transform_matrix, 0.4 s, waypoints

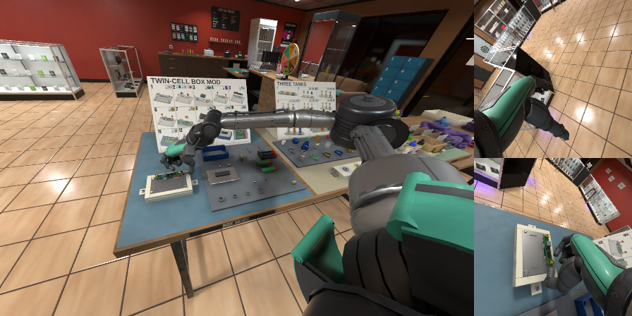R 537 -192 36, 6 0 -100, 79 61 5, 15, tips 17 26 107, 17 68 108, 7 44 74, -10 40 66, -21 39 60. L 477 360 298, 0 0 -100, -85 -53 0, 96, tips 15 12 123, 21 -106 124, 4 -106 125, -13 -107 122, -28 -104 102. Base. Head -40 30. Camera 130 -58 400, 59 -56 -59, -64 -76 9
right matrix: -0.610 0.790 0.055 0.537 0.792 0.611 0.005 -0.192 -0.030 0.047 -0.998 0.036; gripper: 0.015; thumb: 0.017 0.026 0.107; index: 0.017 0.068 0.108; middle: 0.007 0.044 0.074; ring: -0.010 0.040 0.066; little: -0.021 0.039 0.060
left matrix: 0.531 -0.848 0.002 0.477 -0.848 -0.531 0.000 0.360 0.001 -0.001 -1.000 0.298; gripper: 0.096; thumb: 0.015 0.012 0.123; index: 0.021 -0.106 0.124; middle: 0.004 -0.106 0.125; ring: -0.013 -0.107 0.122; little: -0.028 -0.104 0.102
base: 0.000 0.000 0.000
head: -0.704 0.522

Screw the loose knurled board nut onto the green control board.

right matrix: -0.609 0.791 0.055 0.537 0.792 0.610 0.005 -0.192 -0.029 0.047 -0.998 0.036; gripper: 0.006; thumb: 0.017 0.031 0.106; index: 0.018 0.060 0.108
left matrix: 0.531 -0.848 0.002 0.477 -0.848 -0.531 0.000 0.360 0.001 -0.001 -1.000 0.297
